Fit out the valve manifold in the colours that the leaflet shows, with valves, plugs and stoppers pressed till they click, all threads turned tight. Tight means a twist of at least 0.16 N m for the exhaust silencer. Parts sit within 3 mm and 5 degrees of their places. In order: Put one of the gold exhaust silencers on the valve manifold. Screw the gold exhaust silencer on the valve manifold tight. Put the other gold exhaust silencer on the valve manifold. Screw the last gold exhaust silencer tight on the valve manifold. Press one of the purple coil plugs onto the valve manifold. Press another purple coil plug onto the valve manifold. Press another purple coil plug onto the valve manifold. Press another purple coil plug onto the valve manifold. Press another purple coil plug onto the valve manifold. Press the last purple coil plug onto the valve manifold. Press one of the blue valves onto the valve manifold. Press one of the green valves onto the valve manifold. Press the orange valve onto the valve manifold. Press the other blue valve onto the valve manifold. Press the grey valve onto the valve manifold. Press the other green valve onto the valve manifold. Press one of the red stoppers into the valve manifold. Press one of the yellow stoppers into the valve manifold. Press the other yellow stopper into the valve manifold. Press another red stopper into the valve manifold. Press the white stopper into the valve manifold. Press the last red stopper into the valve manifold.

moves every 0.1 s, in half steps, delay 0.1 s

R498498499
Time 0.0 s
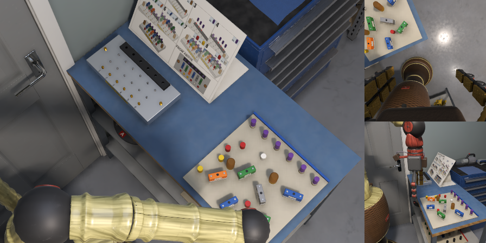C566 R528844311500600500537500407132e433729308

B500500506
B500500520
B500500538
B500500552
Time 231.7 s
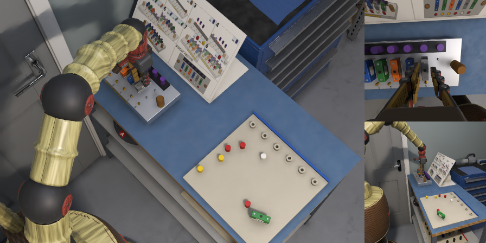C566 R460885458500600500566500425025e432754375

R553460432500518500500
R564482415500522500500
R570498409499524501500
R571502410499526501500
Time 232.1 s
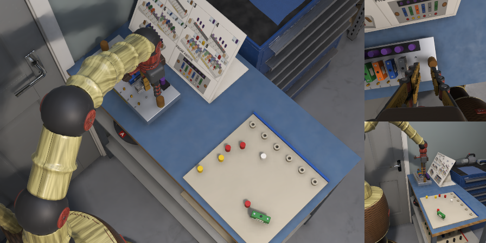C566 R473880442500600501554501416028e436748364

R571504410499526499500
R571504408499526499500
R570504406499526499500
R571504408499526499500
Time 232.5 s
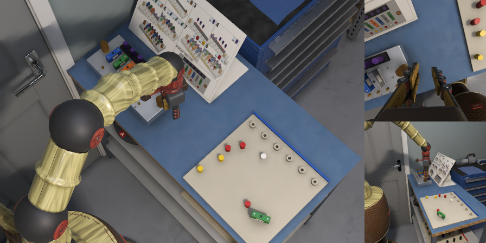C566 R488882423499600501536501407030e442745355

R571506408499526499500
R571508408499526499500
R571506408499526499500
R571506408499526499500
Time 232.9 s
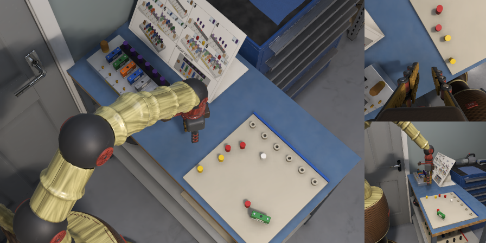C566 R503883404499600501518501402030e448744347

R571508408499526499500
R570508409499526499500
R570508409499526499500
R573508409497526497500
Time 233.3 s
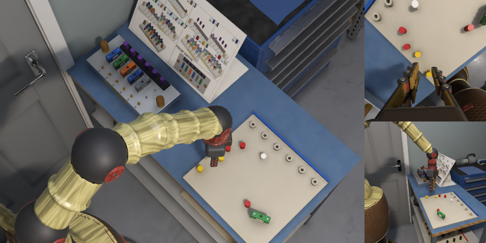C566 R517885387499600501501501400030e453745341

R573510409497526497500
R573510409499526499500
R571510408499526499500
R570510409499524499500
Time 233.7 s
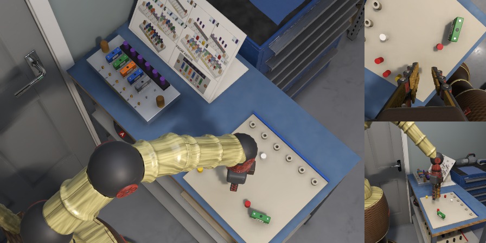C566 R534888366499600501479501402030e463748333

R566510416499524499500
R558510425499522499500
R545508441499516499500
R534506455497512497500
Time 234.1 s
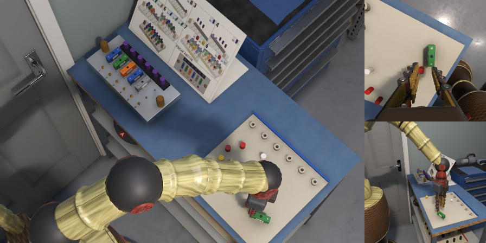C566 R545891352499600501465501406030e469750328

R523502473
R511500486499504499500
R503498494
hold
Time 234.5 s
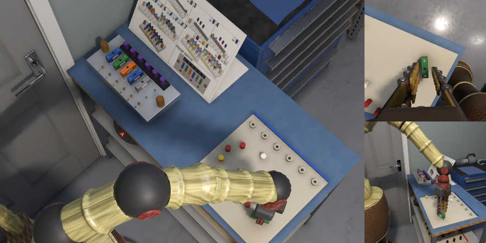C566 R550892346500600500461500408030e473752325

hold
hold
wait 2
R497496503
R496496504
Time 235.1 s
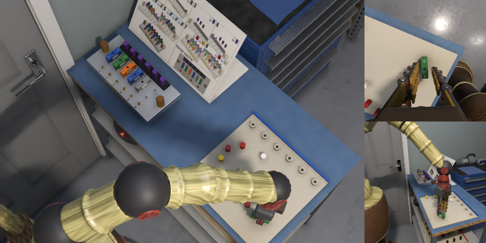C566 R550892346500600500461500408030e473752326

hold
R497498500
hold
hold
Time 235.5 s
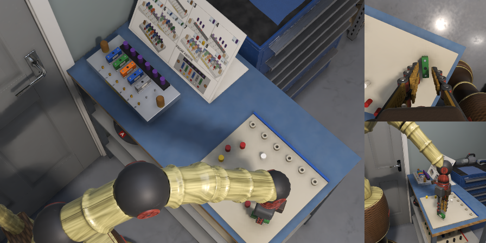C566 R549892347500600500461500408030e473752326

R497510500
R497526500500498500500
R497530500
R500518500
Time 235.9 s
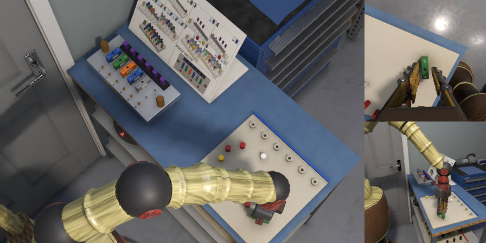C566 R549896347500600500462500408030e475755327

R497510500
R496508499
R496506499
hold
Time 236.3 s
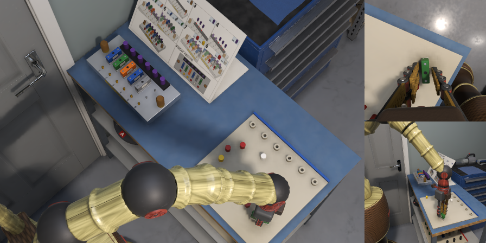C566 R549899347500600500462500408030e476756327

hold
R497496500500500500470
hold
hold
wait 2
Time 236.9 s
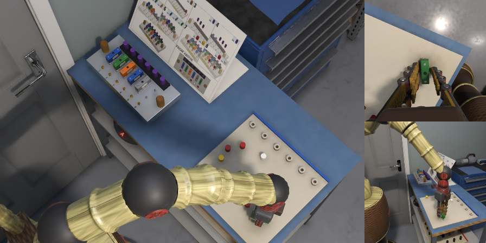C566 R549899347500600500462500408026e477756327

hold
hold
hold
hold
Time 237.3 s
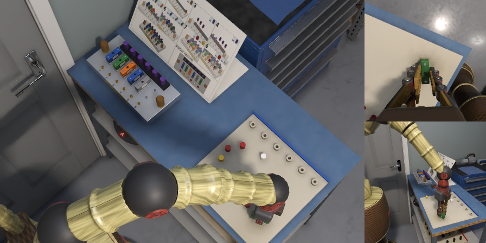C566 R549899347500600500462500408017e477756327

hold
R497478500
R496458502
R489434512501498499500
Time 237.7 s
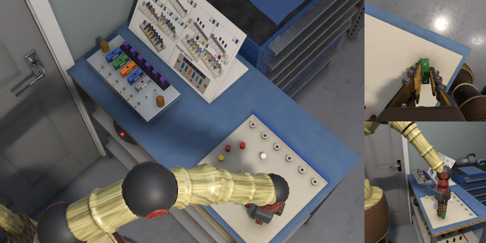C566 R550897347500600500462500408017e475754326

R475428526500494500500
R457436551499486499500
R441456571499478501500
R433472582499474501500
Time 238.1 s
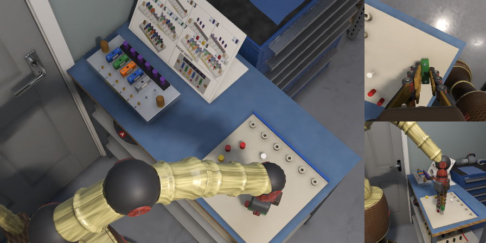C566 R543884354501600500468500405017e464747329

R431480584501474501500
R430484585501474501500
R430484582501474501500
R431484584501474501500
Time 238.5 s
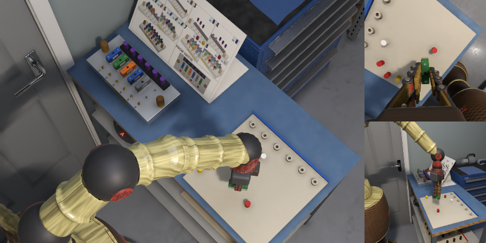C566 R531881370501600499485500401017e458744333

R430486582501472501500
R431488584501472501500
R431488584501474501500
R431488584501474501500
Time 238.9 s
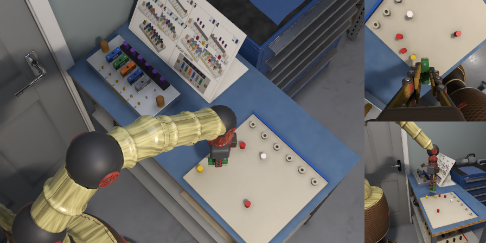C566 R514878390501600499507499400017e449742341

R431486584501474501500
R433488582501474501500
R431488581503472503500
R431490581503472503500
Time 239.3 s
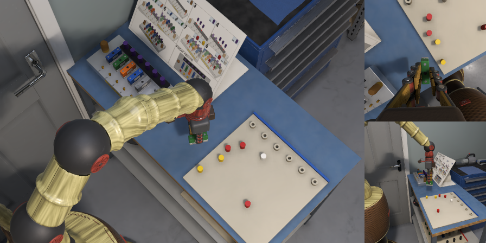C566 R500876408501600499526499403017e443742347

R433488582501474501500
R431488584501474501500
R431490584501474501500
R433492582501474501500
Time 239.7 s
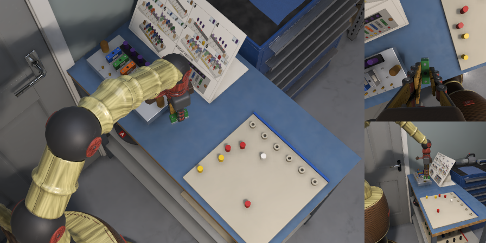C566 R485874426500600499544499410017e438744355

R433492582501472501500
R431496581501472501500
R436506579503474500500
R448528564503482500500
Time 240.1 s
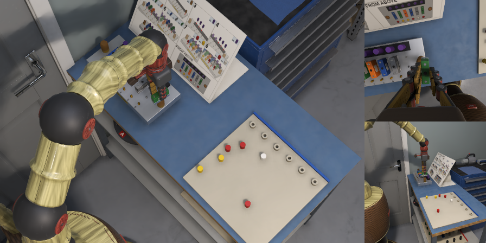C566 R473874442500600499559499419017e435746362

R464550543501488501500
R482556519
R496548504
R501530496
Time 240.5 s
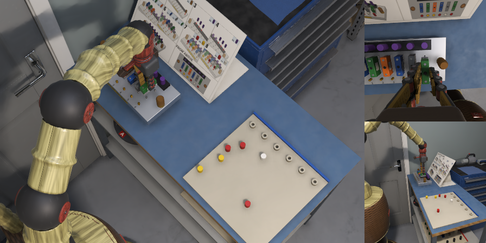C566 R464884452500600499567499426017e434753372

R500516494
hold
R499500499
hold
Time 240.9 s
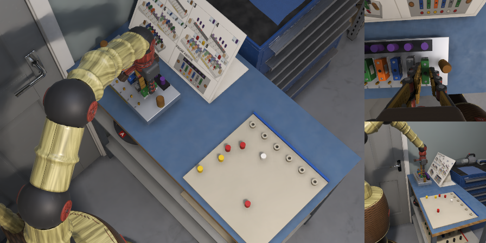C566 R464888452500600500567500425017e434754373

hold
hold
hold
R500494494
R501494493
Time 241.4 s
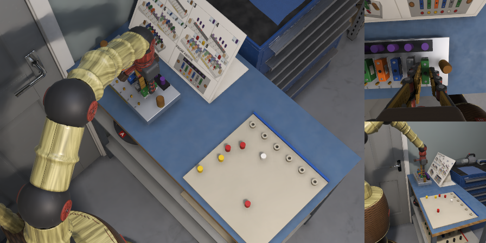C566 R464888452500600500567500425017e434754373

hold
R501496496
hold
hold
R500500497500498500500
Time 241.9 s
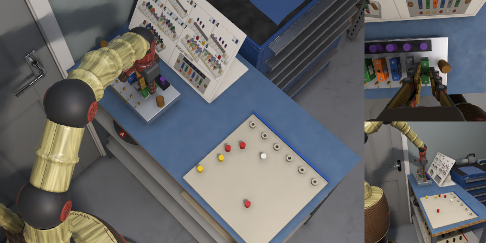C566 R465888452500600500567500425017e435754373

R501504499
R503508500
R503508500
R501510499
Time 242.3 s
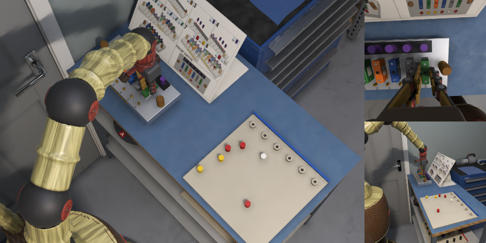C566 R465890452500600499567499426017e435756374

R498510496
R498516496
R500518497
R500522497
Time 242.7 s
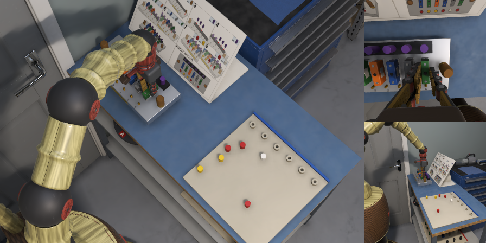C566 R465892452500600500567500426017e436757376

R500528497
hold
hold
R500516497
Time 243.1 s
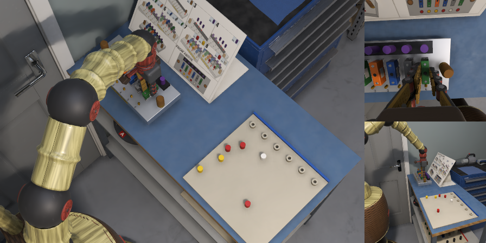C566 R465893452500600500567500426017e436758376

R500506494
R500498494
R500492494
R498490496
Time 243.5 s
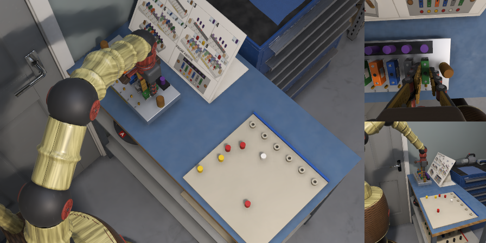C566 R465893452500600499567500426017e436757375

hold
hold
R501490496500500500510
R501490496500500500508
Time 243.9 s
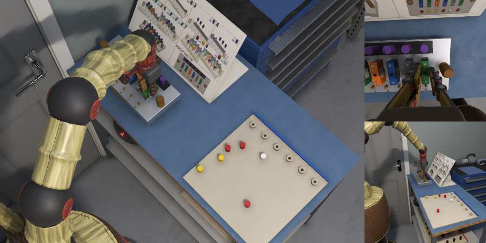C566 R465893452500600500567500426017e435756375

hold
hold
hold
hold
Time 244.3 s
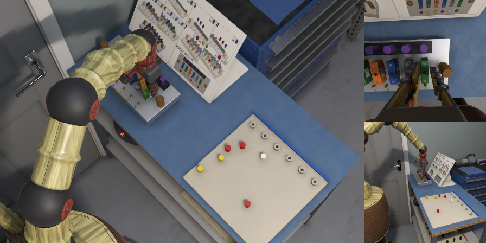C566 R465891452500600500567500426025e435756375

hold
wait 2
R498496496
hold
R498486496
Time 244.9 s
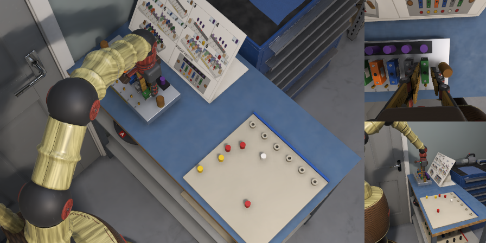C566 R465892452500600499567500426025e435756375

R500468497
R508450491
R525440477
R548450458500500500505
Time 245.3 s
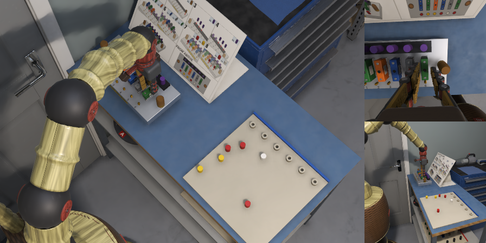C566 R467885451500600500567500426025e435752370

R572476442
R583502433500500500500
R586514433
R585516431
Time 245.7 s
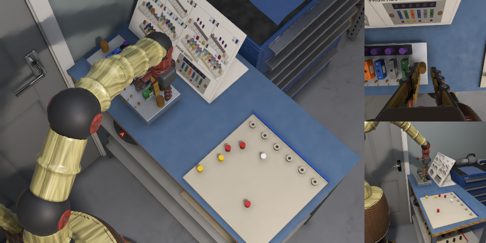C566 R482881439500600500567500426027e442750363

R583520430
R583520430
R585522431
R585522431
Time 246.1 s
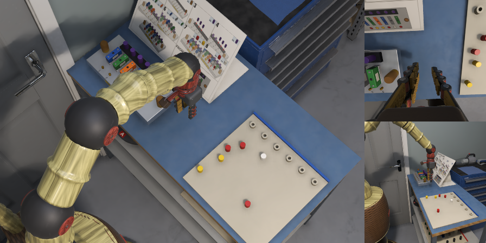C566 R498886427499600500567501426030e448751360

R585524431
R580524436
R573524440
R560522449
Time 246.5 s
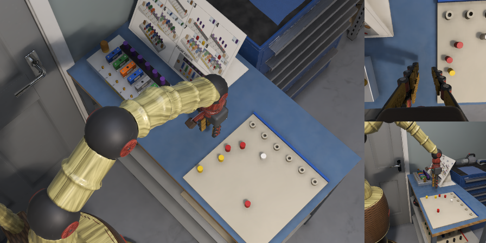C566 R515891413499600500567501426030e458754356

R547516459
R532510472
R519504483
R510500490
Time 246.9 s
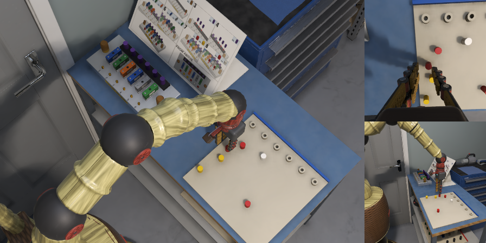C566 R527896405500600500567500426030e465757354

hold
hold
hold
hold
hold
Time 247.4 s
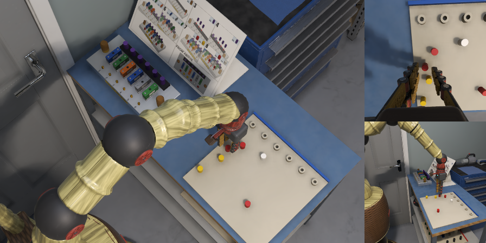C566 R527896404500600500567500426030e465757354

R499498499
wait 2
R500496497
hold
R500498497
R500514497
R500528497
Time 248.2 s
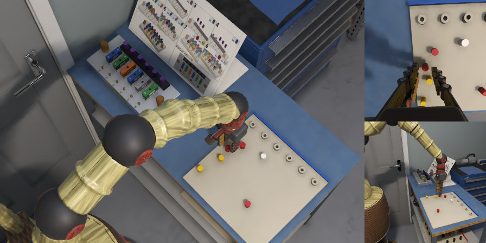C566 R527896404500600500567500426030e465757354

R500528497
R501516499
R500508497
R498506496
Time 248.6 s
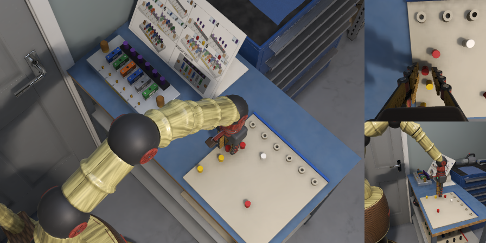C566 R528902404500600500567500426030e468760355

R498504496
hold
hold
R499496499500500500470
hold
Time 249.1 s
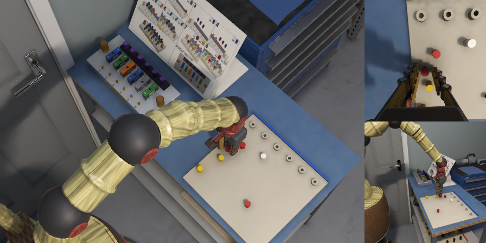C566 R528903404500600500567500426030e468761356

hold
hold
hold
hold
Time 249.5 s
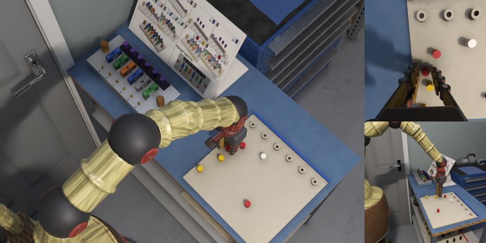C566 R527903404500600500567500426021e468761356

hold
hold
hold
hold
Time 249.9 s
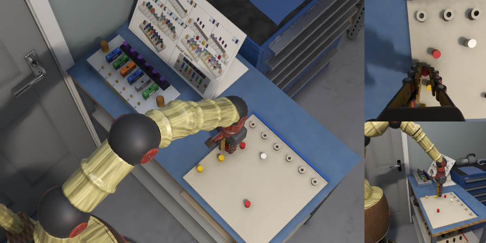C566 R527903404500600500567500426016e468761356

R500478497
R497456497
R486434506
R469428518
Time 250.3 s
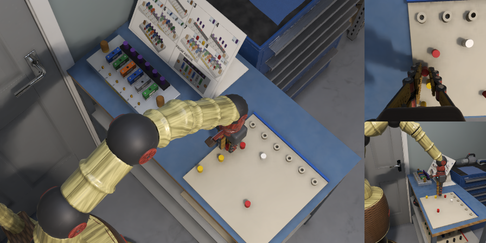C566 R527899404500600500567500426016e466759355

R444436535
R425454550
R415468560
R412476563
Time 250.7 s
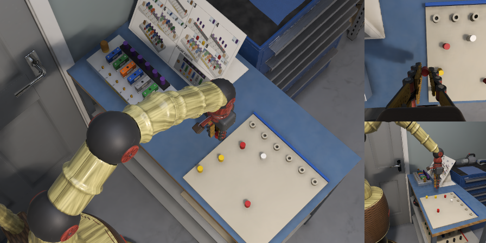C566 R515886413501600500567499426016e454751355

R411482562
R411484559
R411484559
R410484560
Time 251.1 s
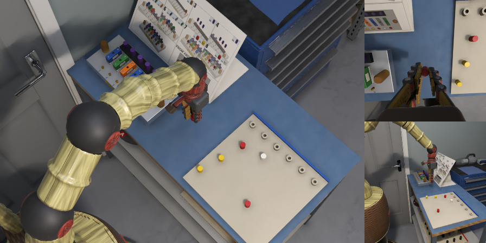C566 R496883427501600499567499426016e445749359

R410486560
R411486562
R411488562
R411488562
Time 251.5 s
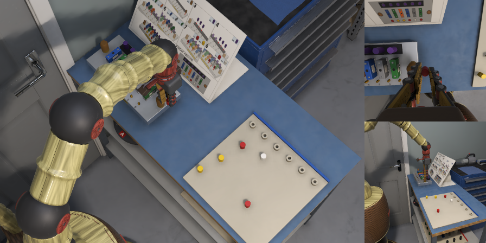C566 R477880440501600499567499426016e437749365

R411490559
R411492559
R410494560
R411494562
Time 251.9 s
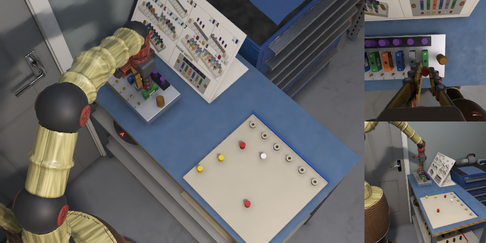C566 R460879452501600499567499426016e431750369

R411492562
R411494562
R411500559
R414508559503502503500
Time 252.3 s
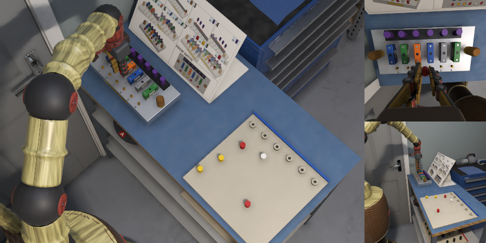C566 R439879467501600499567499426016e421755379

R425524550
R442540538
R467548521
R487544507
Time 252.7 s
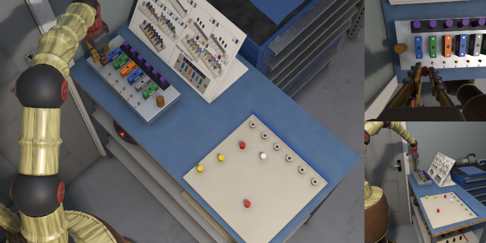C566 R424886478500600499567499426016e416762388

R499532499
R501518496
hold
hold
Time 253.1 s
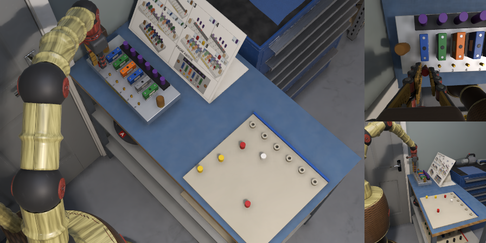C566 R423892478500600500567500426016e416765389

hold
R501500499
R503504500
R506508500
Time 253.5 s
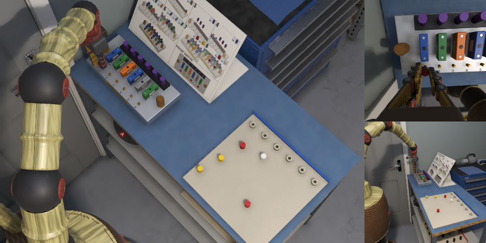C566 R423893478500600500567500426016e416765389

R503508500
R500510497
R498512496
R500518497
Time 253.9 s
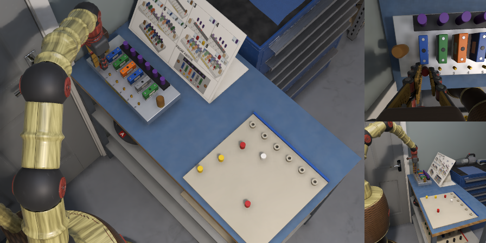C566 R424895479500600500567500426016e417766391

R500518497
R500522497
R500526497
hold
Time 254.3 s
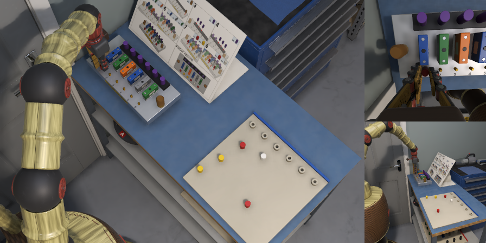C566 R424897479500600501567501426016e417768392

hold
R500514497
R500506497
R500498497
